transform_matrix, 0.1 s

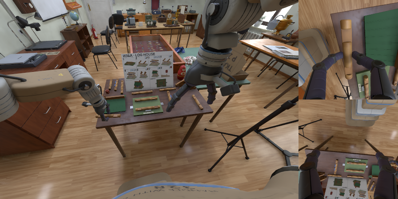R 284 -199 340, 0 0 -100, 0 100 0, 126, tips 0 -74 146, 0 74 147. L 506 143 83, 17 -3 -98, 97 -20 17, 16, tips 0 15 145, 0 -17 146. Base. Head -13 46. Camera 99 -19 592, 68 -16 -72, -22 -97 0
right matrix: -1.000 0.002 -0.003 0.284 0.002 1.000 0.001 -0.199 0.003 0.001 -1.000 0.340; gripper: 0.126; thumb: 0.000 -0.074 0.146; index: 0.000 0.074 0.147
left matrix: 0.198 0.965 0.171 0.506 0.980 -0.196 -0.029 0.143 0.006 0.173 -0.985 0.083; gripper: 0.016; thumb: 0.000 0.015 0.145; index: 0.000 -0.017 0.146
base: 0.000 0.000 0.000
head: -0.225 0.799

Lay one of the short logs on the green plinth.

right matrix: -1.000 0.002 -0.001 0.284 0.002 1.000 0.000 -0.200 0.001 0.000 -1.000 0.340
left matrix: 0.283 0.947 0.152 0.486 0.959 -0.282 -0.030 0.141 0.014 0.155 -0.988 0.126; gripper: 0.001; thumb: 0.000 0.004 0.141; index: 0.000 0.001 0.139
